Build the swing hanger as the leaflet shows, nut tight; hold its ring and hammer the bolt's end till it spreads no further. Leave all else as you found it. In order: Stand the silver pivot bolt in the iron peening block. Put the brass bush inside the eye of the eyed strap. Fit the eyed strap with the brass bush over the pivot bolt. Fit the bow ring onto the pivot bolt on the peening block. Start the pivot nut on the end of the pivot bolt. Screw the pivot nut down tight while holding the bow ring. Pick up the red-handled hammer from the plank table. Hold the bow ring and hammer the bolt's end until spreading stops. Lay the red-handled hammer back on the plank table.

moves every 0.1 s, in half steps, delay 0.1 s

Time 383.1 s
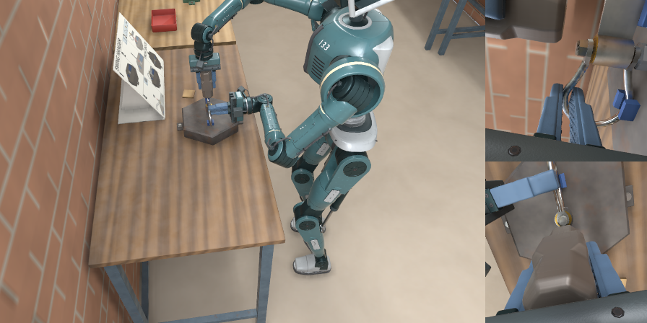C548 R464739565502600491401500486043e510674627 L465752545402499479501600491009e532745482

hold
hold
R505436462
R508376429
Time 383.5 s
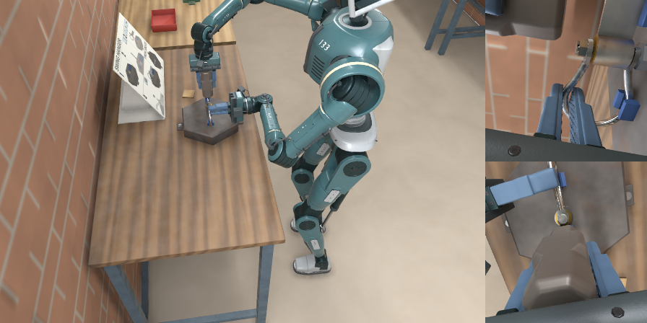C548 R464738564502600491401501486043e511674627 L465752545402499479501600491009e532745482

R505320440e501412452
R500290481e517400466
R497268502e522402460
R499282503e525410449
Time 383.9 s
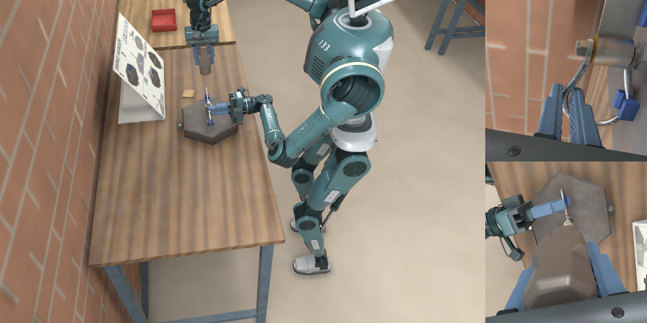C548 R465705555502600491401501485043e511658618 L465752545402499479501600492009e532745482

R502400499e516458476
R502548499e497520518
R496700505502502499500e477584547
R498786504502502499510e471622544
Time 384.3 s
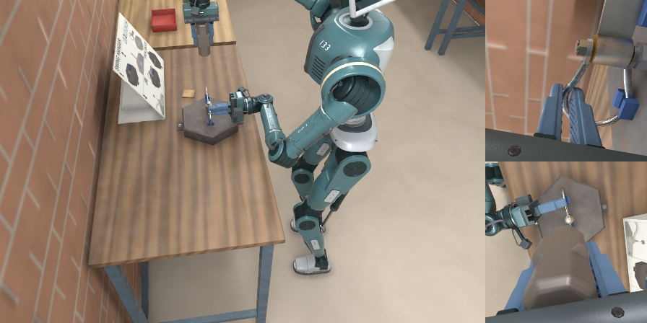C548 R465690555501600491401500485043e513649614 L466752545402499479501600492009e532745482

R506770499509500499503e472612508
R508692497517498501495
R508608497513498502500
R504544502506500501460
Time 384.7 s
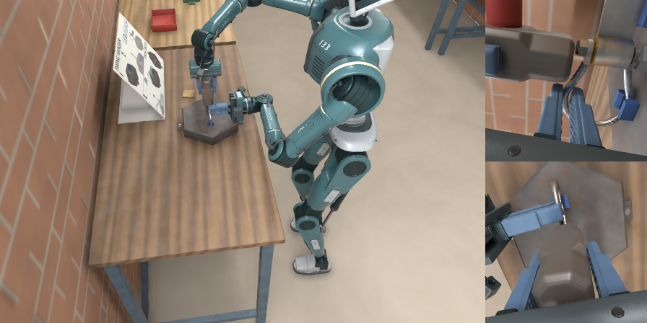C548 R465739554500600498401500486043e507671617 L466752545402499480501600491009e532744482

R503518505502500499460
R503516505501500497490
R503516505502500496490
R503516505502500496490
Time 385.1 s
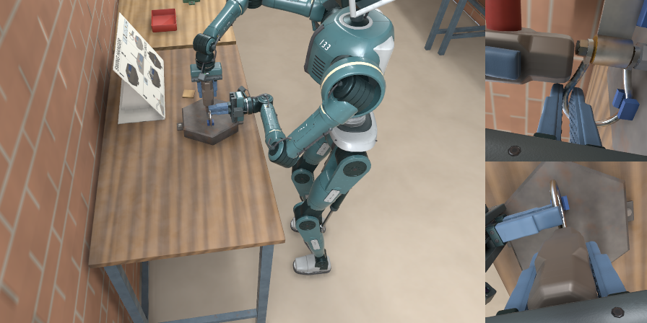C548 R465741554499600499401499486043e507673616 L466752545402499480501600491009e532745482

hold
R503516505501500497500
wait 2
R501474506
R500420504
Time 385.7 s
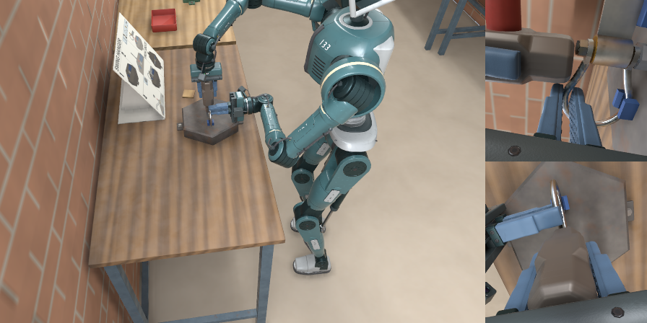C548 R465740554500600499401499486043e507673616 L466752545402499480501600491009e532745482

R496332498493502500500
R499262494491502501500
R497242495494500501500
R498264497e530400453
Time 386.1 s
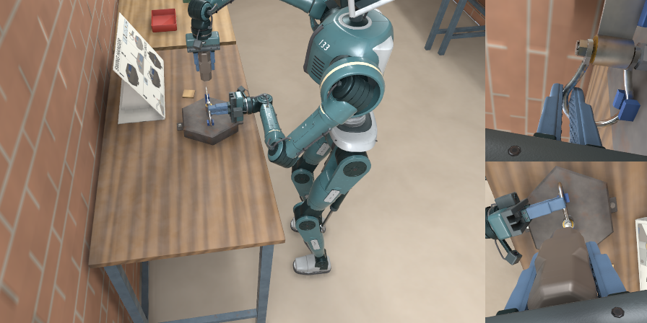C548 R465704554501600495401500486043e510660617 L465752545402499479501600491009e532745482

R500334500e525428456
R503412501e514462473
R500502500e500500500
R500582500e489534528
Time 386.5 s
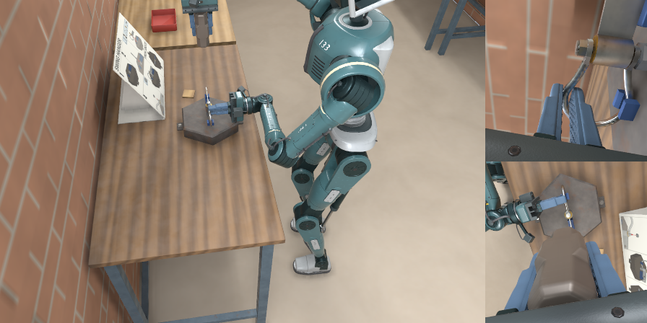C548 R466676554501600494401500486043e514645609 L466752545402499479501600491009e532745482

R500690500e477580550
R501772502502500499510e471614544
R507764503506500499503e475608516
R508688505510500501497
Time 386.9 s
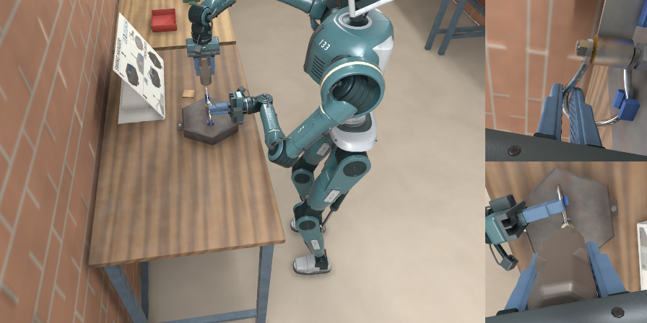C548 R465723554501600495401500486047e509662617 L465752545402499479501600491009e532745482

R505616504508498502494
R505560504504498500460
R500530504503500498460
R502518503501500497490
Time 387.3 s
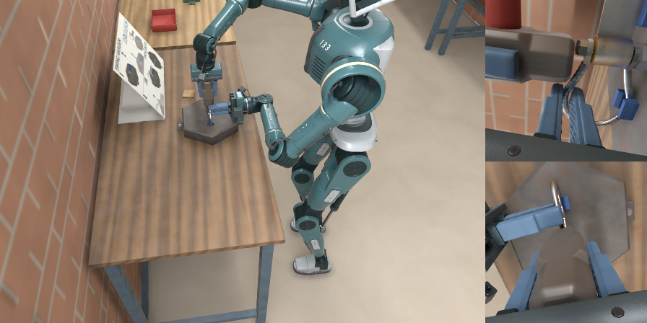C548 R465740554499600499401499486043e507672616 L466752545402499480501600491009e532745482

R502518503501500497490
R500518504501500497490
hold
hold
hold
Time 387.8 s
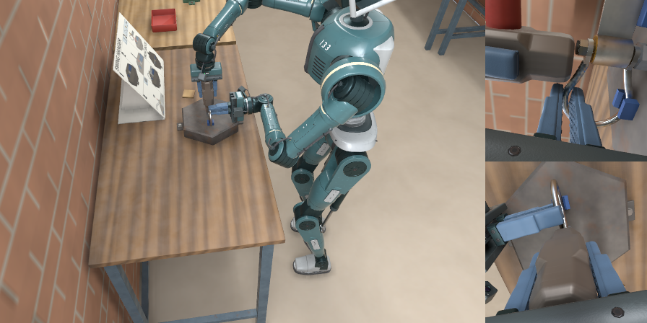C548 R465740554500600499401500486043e507672616 L466752545402499480501600491009e532745482

hold
R500476504
R500422504
R495332496496502500500
R497258492491502501500
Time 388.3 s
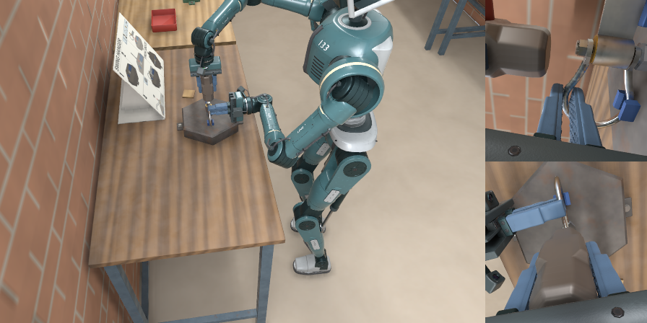C548 R465731555502600499401501486043e508670617 L465752545402499479501600492009e532745482

R499240494
R498262497e528400450
R501336497e523428453
R503410498e514460470
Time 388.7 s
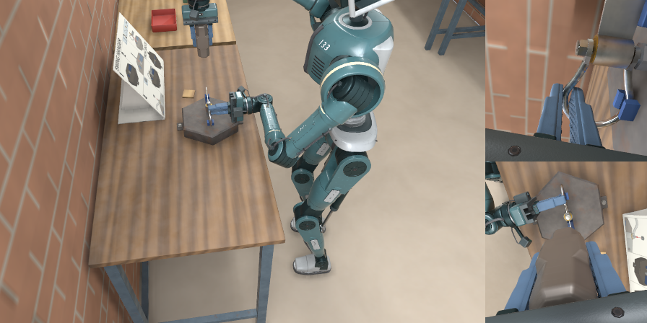C548 R465681554501600495401500486043e513649612 L465752545402499479501600491009e532745482

R503502501e501500502
R501580502e490532530
R498688501e476580548
R501774502502500499510e470614542
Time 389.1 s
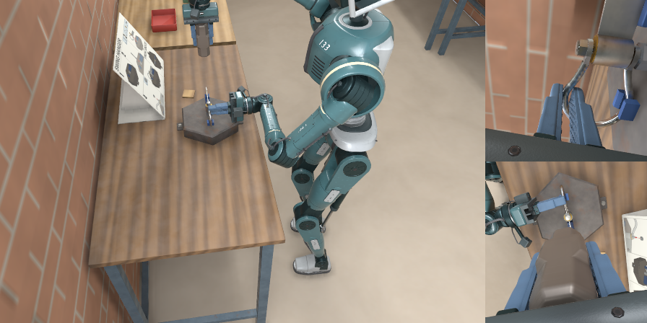C548 R465690553500600494401500486043e513649612 L466752545402499479501600491009e532745482

R507766503506498499503e474612519
R507692507510498501492e481586496
R506620506507498500489e489552490
R504552502503500501460
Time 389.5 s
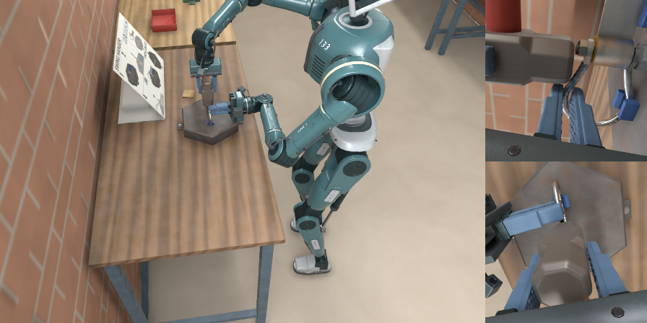C548 R465738554499600498401499486043e507671617 L466752545402499480501600491009e532744482

R504526502501500497460
R502514503502500496490
R504514502502500496490
R505514504501500497490
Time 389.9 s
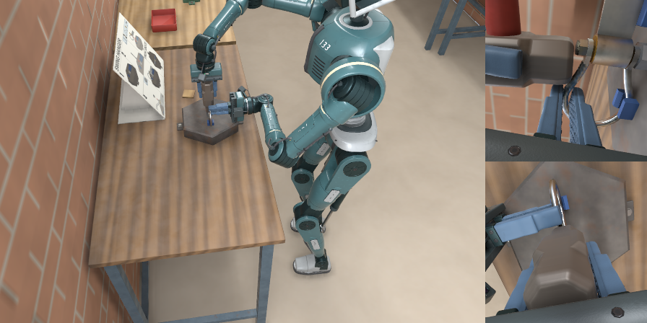C548 R465741554499600499401499486043e507672616 L466752545402499480501600492009e532745482

hold
hold
R502514503
hold
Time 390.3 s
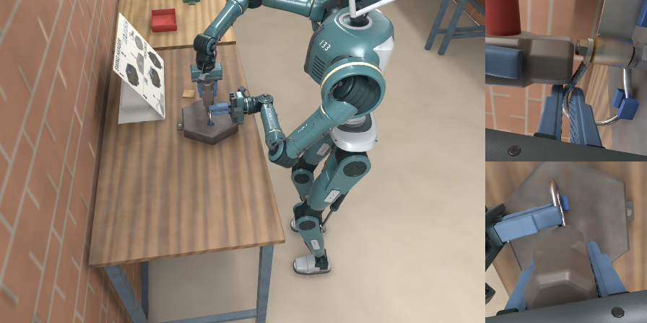C548 R465741554499600499401498486043e507672616 L466752545402499480501600492009e532745482

hold
hold
R503492505498500497500
R503474508493500497500
R497470525491500496500
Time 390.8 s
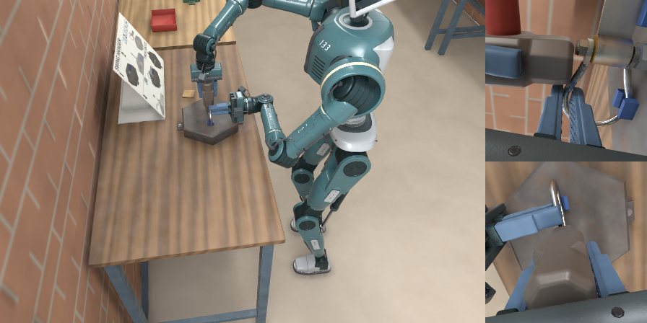C548 R465741554500600498401499486043e507673617 L466752545402499480501600492009e532745482

R492472540490500499500
R494484546493500500500
R495480538494500499500
R497482521
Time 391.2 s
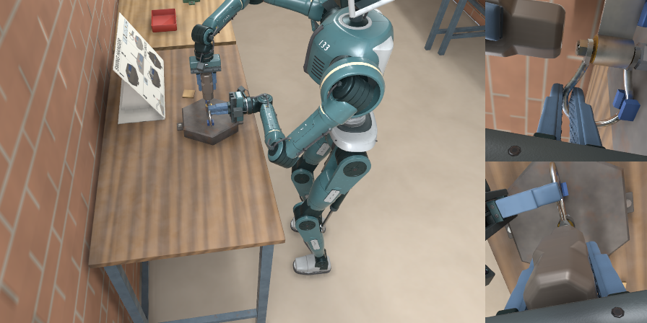C548 R464738562502600491401500485043e510673625 L465752545402499479501600491009e532745482

hold
hold
hold
hold
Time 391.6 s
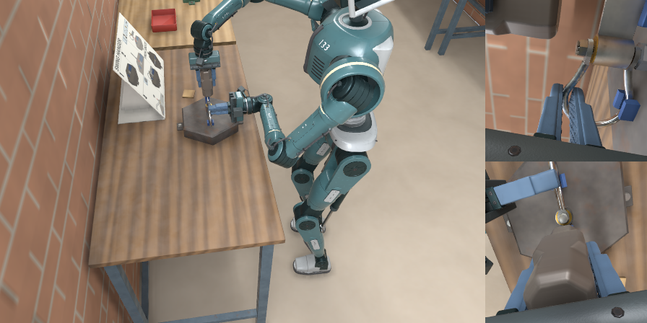C548 R464737565502599489401501485043e511673628 L465752545402499479501600491009e532745482

L502502499499500498517
hold
L500500500497500499500
hold
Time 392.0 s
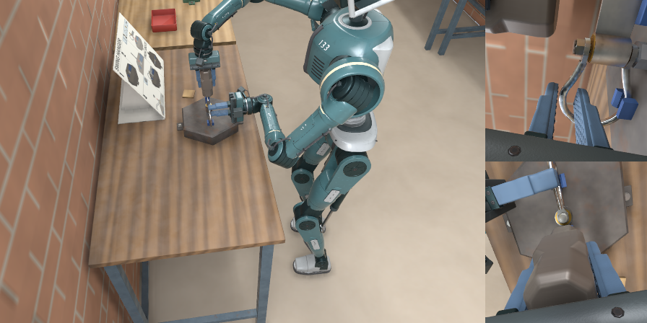C548 R464737565502599489401501485043e511673628 L465753544402500479502600491023e532745482

L503498501
hold
R500476504498508501500
R498448513495522503500
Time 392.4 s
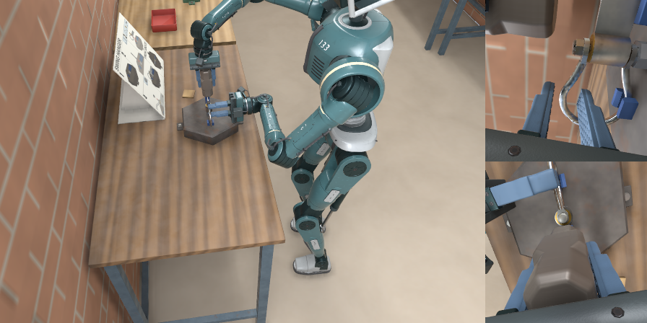C548 R464737565502599489401501486043e511673628 L465753544402500479502600490026e532745482

R494434528493534504500 L513498502
R490444544493540504500 L535496504
R487462562490542504500 L544484487
R485478575490542504500 L535460454
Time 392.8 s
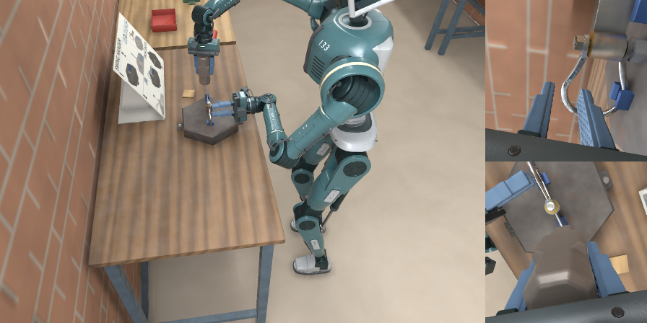C548 R462726572496599484401498513043e515669634 L470752545402500480502599490026e533746482

R484486581489542502500e538500554 L521448421e496488418
R485488578489540502500e538502549 L514450397e498478398
R487488570491534501500e534502540 L505458384e507472387
R492490552493524500500e524502527 L497472377e516464382
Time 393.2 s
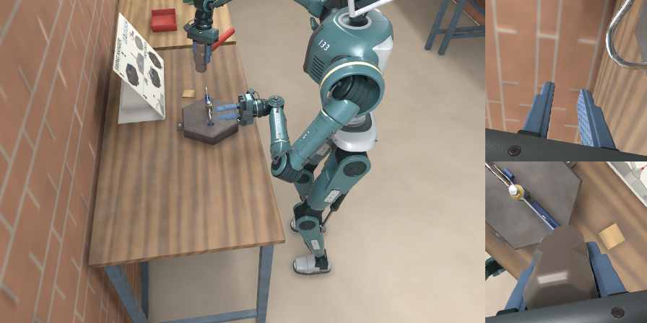C548 R458725590488597477410499543043e523669647 L475742526402500480502599490026e534743466

R495490529496514500500e514500515 L491482376e523456382
R499490510e506498506 L490484374e532446386
Re501496502 L490484374e540436390
L490486379e545428399
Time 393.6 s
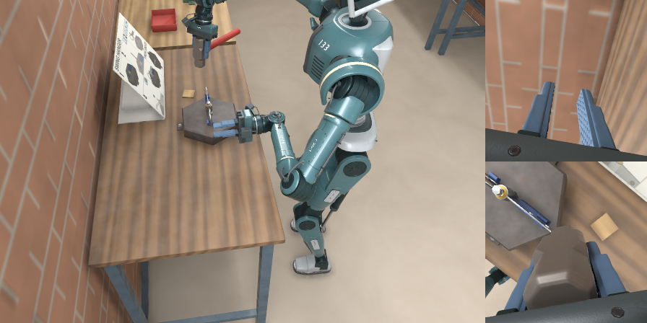C548 R457725595486596475414501551043e527670651 L473737499402500480502600490026e539734439

L494488395e541432418
L496490422
R501490502500502500500 L498494454
L500496481
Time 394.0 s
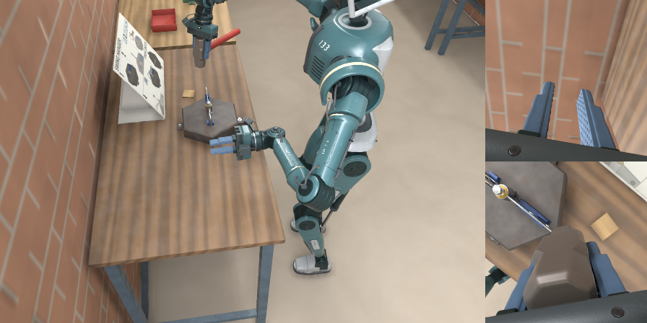C548 R457725595486596475414501551043e527670651 L472735479402500480502600490026e548719421

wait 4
L502500499
hold
hold
B501501503
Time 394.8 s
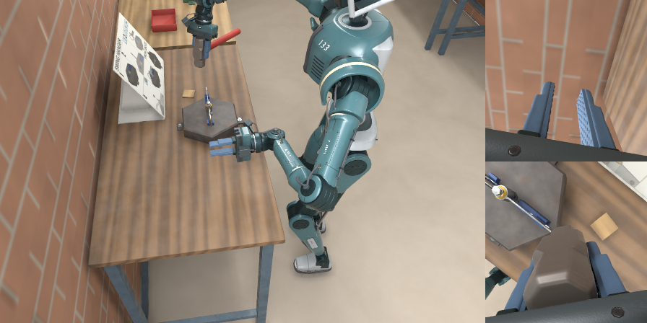C548 R457725595486596475415501552043e527670651 L471735478402500479502600490026e550718420

B502504511
B505509522
B507514534
B509518545
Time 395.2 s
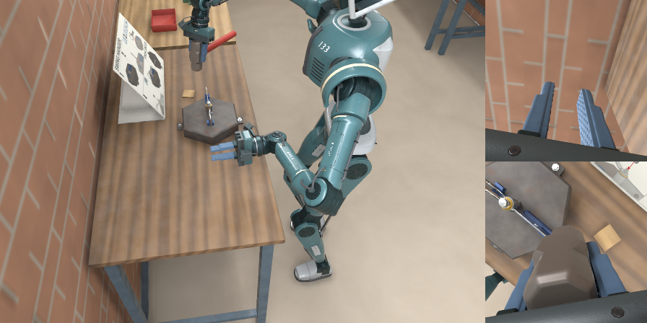C548 R453725587487596475412501548043e522670647 L473735470403500475502599490026e552718417

B511521553
B513525561
B513528567
B514529572
